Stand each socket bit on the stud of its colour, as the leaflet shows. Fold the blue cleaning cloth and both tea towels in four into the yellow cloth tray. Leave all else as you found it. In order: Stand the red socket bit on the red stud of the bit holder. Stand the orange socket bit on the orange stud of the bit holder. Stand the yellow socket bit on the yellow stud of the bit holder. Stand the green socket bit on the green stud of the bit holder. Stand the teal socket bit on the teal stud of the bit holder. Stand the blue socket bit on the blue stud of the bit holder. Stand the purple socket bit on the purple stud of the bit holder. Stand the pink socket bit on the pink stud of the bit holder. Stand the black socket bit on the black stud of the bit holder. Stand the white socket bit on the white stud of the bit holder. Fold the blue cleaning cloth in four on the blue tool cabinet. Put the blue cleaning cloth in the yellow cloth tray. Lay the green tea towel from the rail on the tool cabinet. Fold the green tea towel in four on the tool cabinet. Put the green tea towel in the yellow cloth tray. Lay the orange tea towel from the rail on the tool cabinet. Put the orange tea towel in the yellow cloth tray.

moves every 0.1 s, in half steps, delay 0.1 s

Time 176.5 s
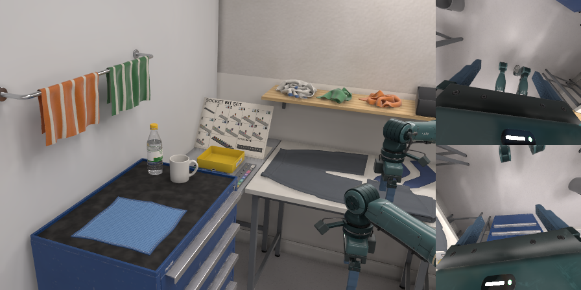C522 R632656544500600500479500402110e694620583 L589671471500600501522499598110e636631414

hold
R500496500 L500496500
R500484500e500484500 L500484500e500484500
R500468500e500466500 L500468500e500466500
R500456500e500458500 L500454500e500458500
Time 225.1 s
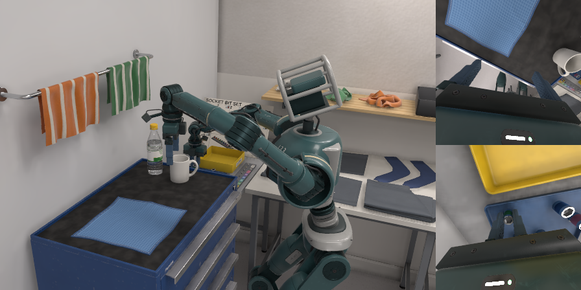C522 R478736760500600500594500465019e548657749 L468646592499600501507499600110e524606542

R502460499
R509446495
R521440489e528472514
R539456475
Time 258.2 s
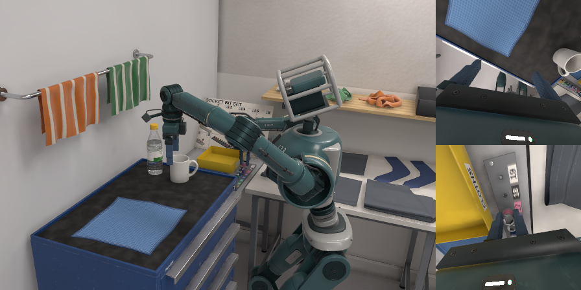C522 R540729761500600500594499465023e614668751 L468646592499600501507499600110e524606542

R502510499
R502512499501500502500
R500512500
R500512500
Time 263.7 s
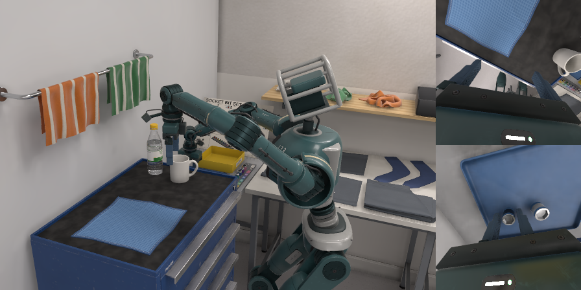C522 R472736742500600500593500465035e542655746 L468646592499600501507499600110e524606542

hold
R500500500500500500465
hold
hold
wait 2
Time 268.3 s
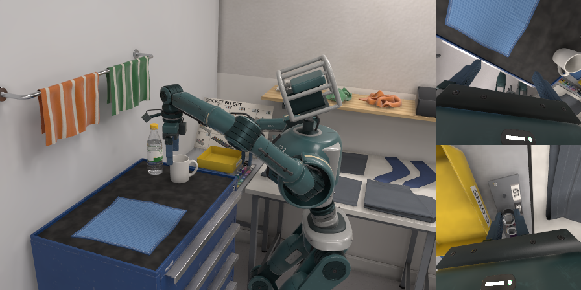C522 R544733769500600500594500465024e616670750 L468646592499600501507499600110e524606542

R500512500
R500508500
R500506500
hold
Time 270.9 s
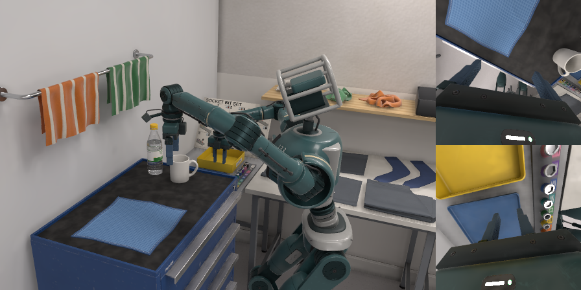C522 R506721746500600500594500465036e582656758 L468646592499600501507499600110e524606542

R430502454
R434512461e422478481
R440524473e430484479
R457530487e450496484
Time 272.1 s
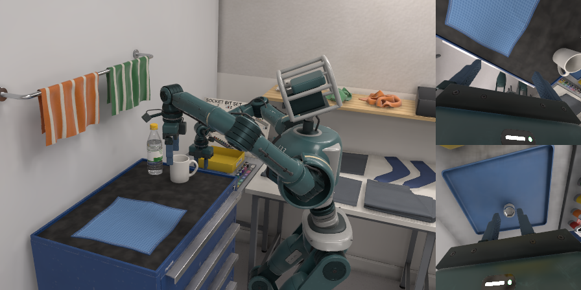C522 R486729736500600500594500465036e555650752 L468646592499600501507499600110e524606542

R502522499
R502524499
R500524500
R500520500
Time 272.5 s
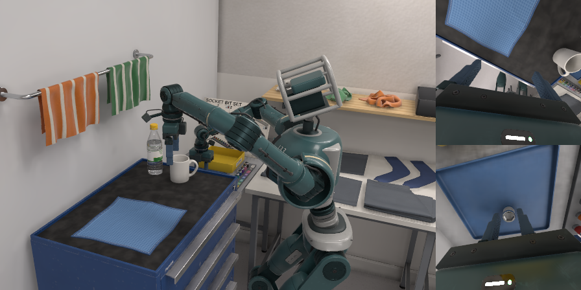C522 R486734736500600500594500465036e555651752 L468646592499600501507499600110e524606542

R500514500
R500506500
hold
hold
R500500500500502500464
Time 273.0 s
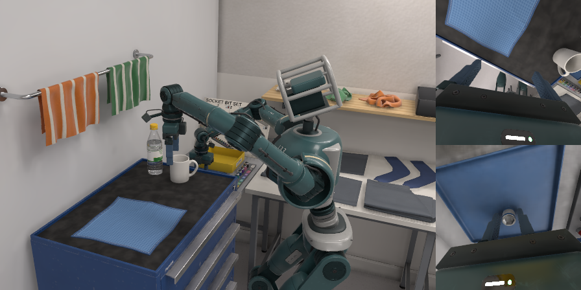C522 R486736736500600500594500465036e554652752 L468646592499600501507499600110e524606542

hold
hold
hold
hold
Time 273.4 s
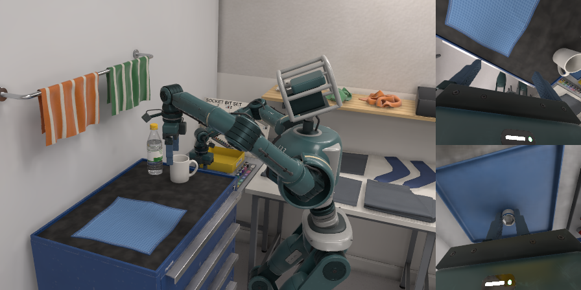C522 R486736736500600500593500464025e554652752 L468646592499600501507499600110e524606542

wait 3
R500480500
R500458500
R502436499500498500500
R509426500
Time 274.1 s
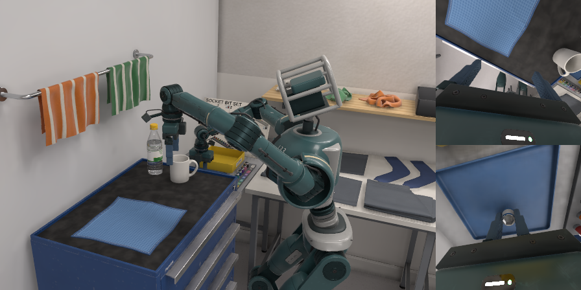C522 R486732736500600500593500464025e555651752 L468646592499600501507499600110e524606542

R526438511
R545460521
R560482536
R567494548
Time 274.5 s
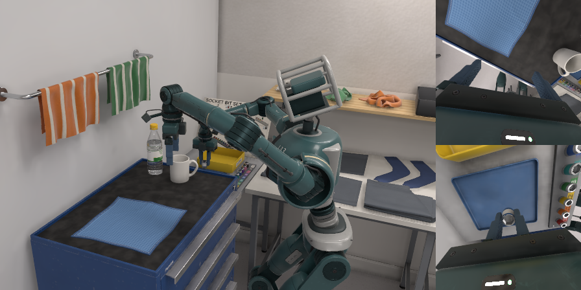C522 R492719738500600500593500465025e564650755 L468646592500600501507499600110e524606542

R571500555
R571502555
R572502554
R572500554
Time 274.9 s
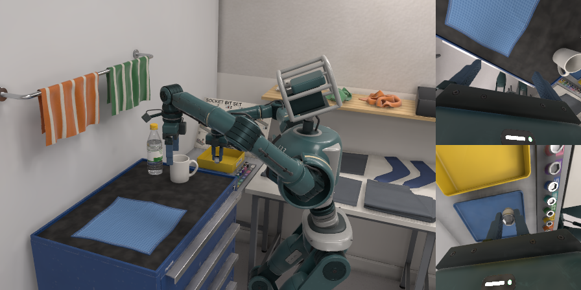C522 R507718750500600500594500465025e582656758 L468646592500600501507499600110e524606542

R571500555
R571502555e569534488
R571502555e560534486
R571502555e559534482
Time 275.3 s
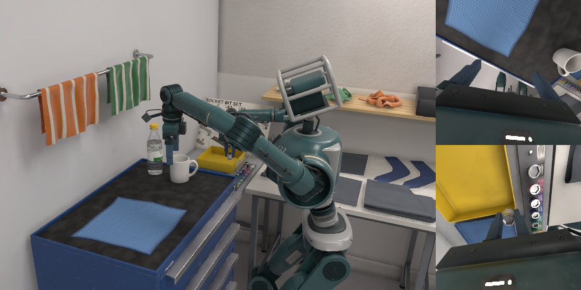C522 R523719762500600500594500465025e598663757 L468646592499600501507499600110e524606542

R571502555
R569506552
R558524539
R546540527
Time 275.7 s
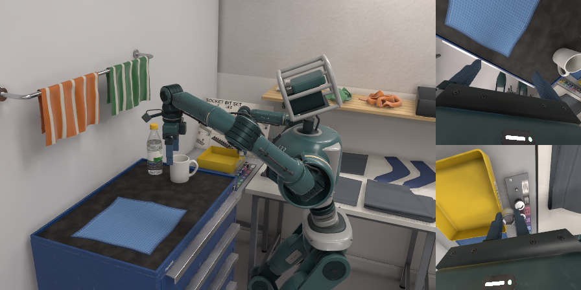C522 R539719774500600500594500465025e611669752 L468646592499600501507499600110e524606542

R530544513e521514489
R518540504500500500500
R509524500
hold
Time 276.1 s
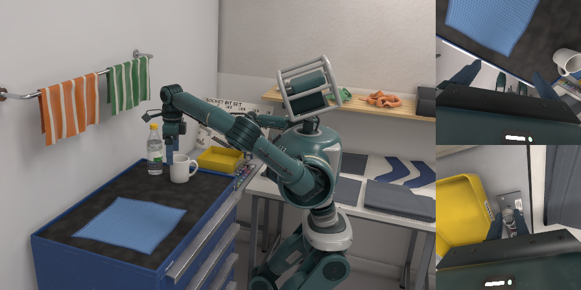C522 R547729777500600500594500465025e616672750 L468646592499600501507499600110e524606542

hold
hold
R500502500
R501506502
R503508501
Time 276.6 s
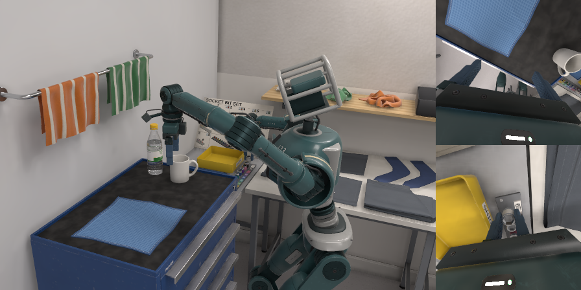C522 R547730777500600500594500465025e616672750 L468646592499600501507499600110e524606542

R504510500
R504512500
R503514501
R500514500
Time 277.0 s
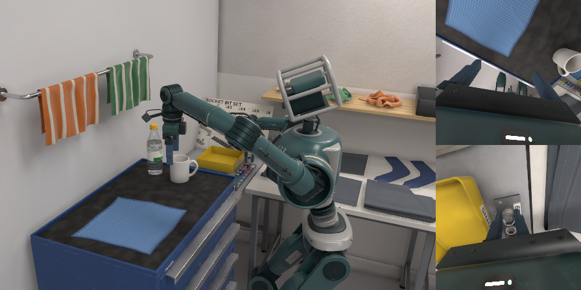C522 R548732777500600500594500465025e617672750 L468646592499600501507499600110e524606542

R500518500
R500522500
R500524500
hold
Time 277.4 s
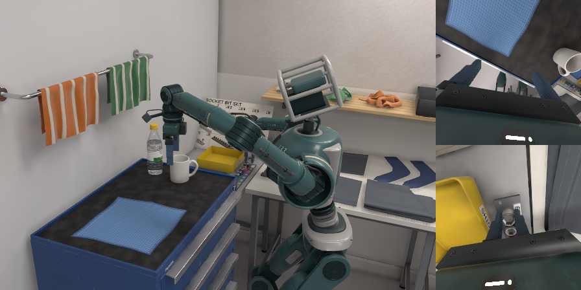C522 R548732777500600500594500465025e617671750 L469646591499600501507499600110e524606542

hold
R500518500
R500510500
R500502500e499508498
R500496500
R497494499
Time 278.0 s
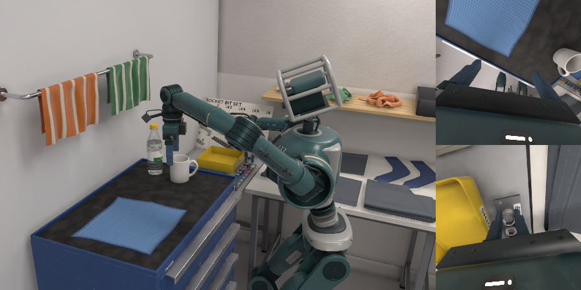C522 R548732777500600500594499465025e617672749 L468646592499600501507499600110e524606542

R495496498
R496502500
R498506501
R500510500
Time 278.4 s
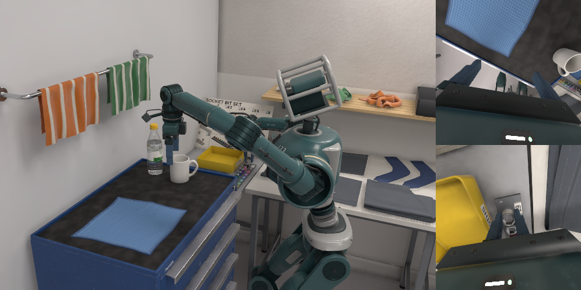C522 R547732777500600500594500465025e616672750 L468646592499600501507499600110e524606542

R500512500
R500512500
R500510500
R500506500
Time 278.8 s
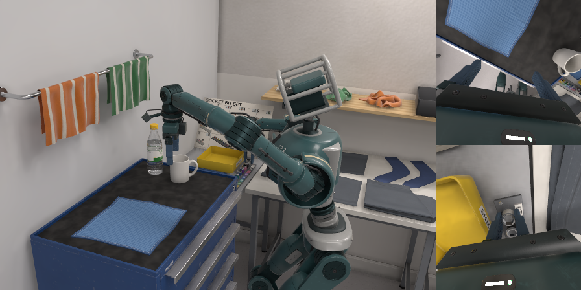C522 R547735777500600500594500465025e616672750 L468646592499600501507499600110e524606542

hold
hold
R500504500500500500512
hold
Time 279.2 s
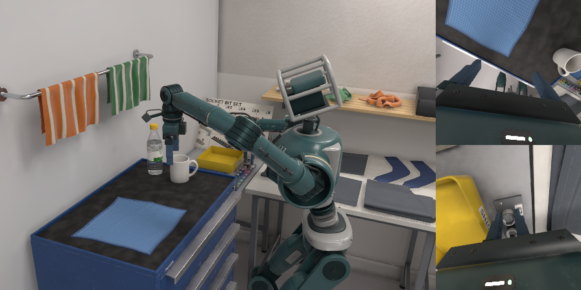C522 R547735777500600500594500465025e616672750 L468646592499600501507499600110e524606542

hold
hold
hold
hold
R500482500 L500500500500482500495
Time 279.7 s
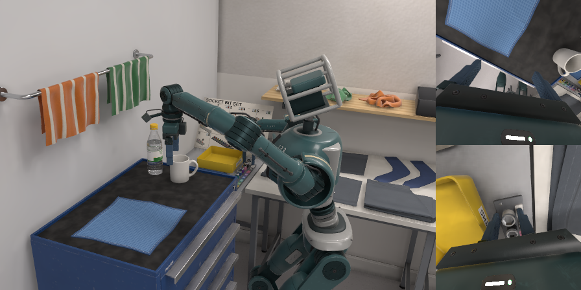C522 R547735777500600500594500465037e616672750 L468646592499600501507499600110e524606542

R499460498 L500500500500460500491
R496440493e502500499 L500500500500438500500
R494428485e500502500 L500500500500422500495
R487430471e495498503 L500500500500414500500
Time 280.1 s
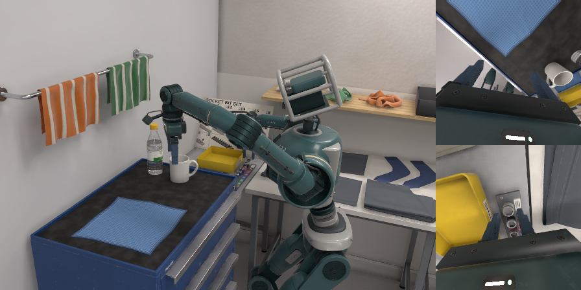C522 R546725776500600500594500465037e617672750 L468646592500600501471499596097e524604543

R481438456500498500500 L500500500500412500495
R475444445500496500500 L500500500500412500500e514482513
R471450438e482476512 L502500499500412500496e507492505
R468450433500498500500e476468515 L500498500500412500500
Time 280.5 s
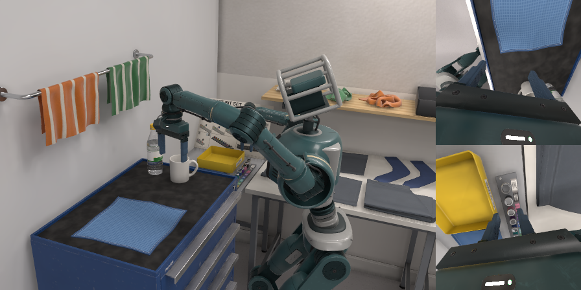C522 R542711766499600500594501466037e615671751 L468646592500600501417499556087e527601546

R470452432499496498503e474468514 L499502498500412500495e499502498
R470452432 L500500500500412500500
R470452432498496501500 L500500500500414500495e498502496
R469450435498496501500 L500500500500414500500
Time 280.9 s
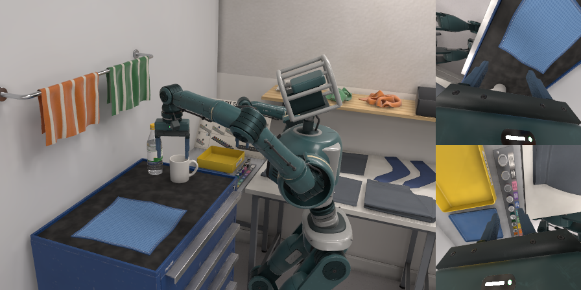C522 R535700751500600501595500468040e609664754 L468646592500600501400500493078e527601546

R469450435 L500502500500412500496e498504496
R469452435499496498500 L500500500500412500500
R468452433 L500500500500412500495e499502498
R470454432500496500500 L500498500500412500500
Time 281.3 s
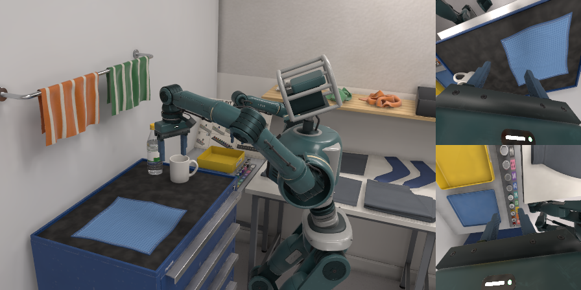C522 R528689736500600500596500471040e598660757 L468646592500600501427500432069e527601545

R470456432 L500500500500414500495e504496503
R467462429498494501500 L500500500498412501500e499502498
R464470429498492501500 L500502500500412500495
R460476426500492500500 L498500501500412500500e499502498
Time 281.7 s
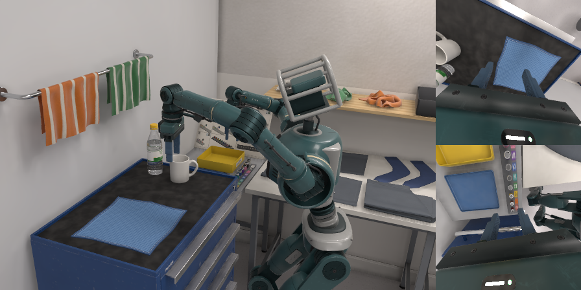C522 R521680721500600500597500474040e582653758 L469646592500600501485500401059e527601546

R459480424500490500500 L500498500500412500496
R459482424498490501500 L499502498500412500500e503498501
R461482423497490499500 L500500500500412500495e500502500
R459484424500490500500 L500500500500414500500
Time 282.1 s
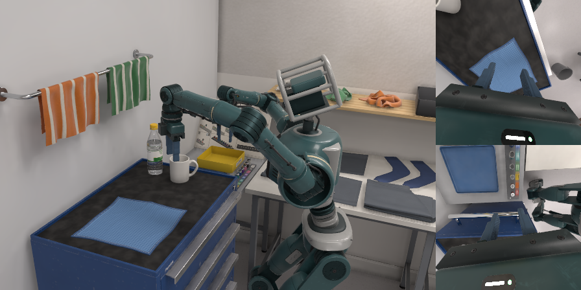C522 R512675704500600500598500481040e565645755 L468646592499600501550501413050e527600546

R458484422500488500500e427462462 L500500500500412500495e499500498
R459482424498488501500 L501500502500412500500
R460482426498490501500 L500500500500416500496e497504499
R470488439500492500500 L500500500500430500500
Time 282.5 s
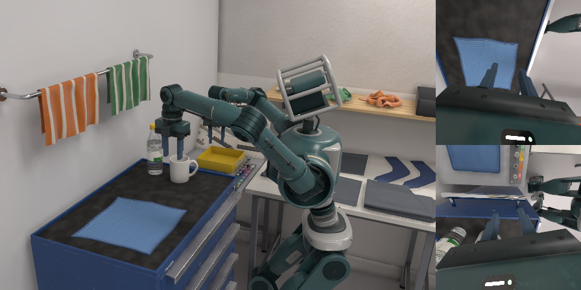C522 R503672687500600500599500490040e548637746 L468646592499600501593501463040e528600546

R476492456500494500500 L499500498500450500500e499502498
R489496479 L500498500500474500500
R497498495
hold
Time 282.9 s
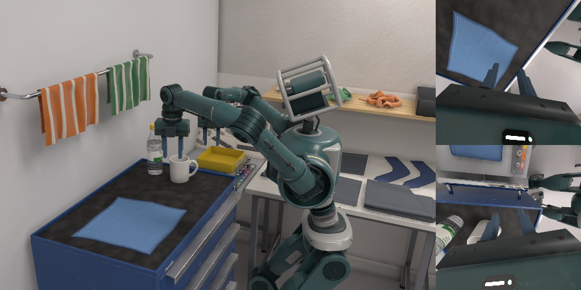C522 R499670679500600500600500493040e539633739 L468646592499600501600501494040e527601546

hold
hold
R500492500e503490501 L500494500e499494498
R500480500e503476501 L500480500e499480498
R500466500e501466502 L502464499e499466498
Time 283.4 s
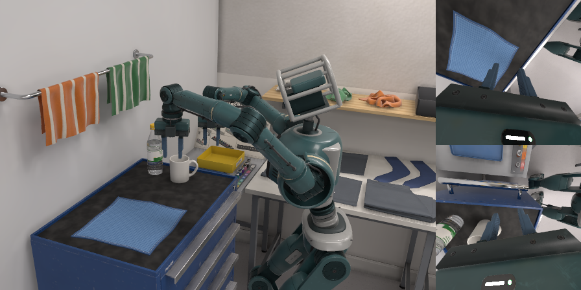C522 R499669679500600500600500493040e539633739 L468645592499600501600501493040e527600546

R500454500e500458500 L500454500e500458500
R500448500e500454500 L500448500e499456503
R500450500e500456500 L500450500e499456503
R500458500e501460502 L500458500e501458502
